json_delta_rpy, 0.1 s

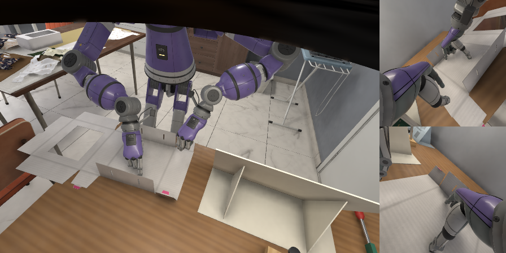R 465 59 10, -4 9 -100, 93 35 -1, 74, tips 14 -13 122, 15 108 123, 6 43 75, -10 40 66. L 372 204 64, -4 -3 -100, -91 40 3, 14, tips 15 -26 125, 15 -67 125, 6 -44 74, -10 -40 66. Base. Camera 874 281 607, -75 -10 -66, -21 97 10

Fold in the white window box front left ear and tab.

{"right": {"grip": 0.61}, "left": {"position": {"x": -19.9, "y": 0.5, "z": -4.1}, "rotation": {"roll": -1.4, "pitch": -0.9, "yaw": 0.1}}}
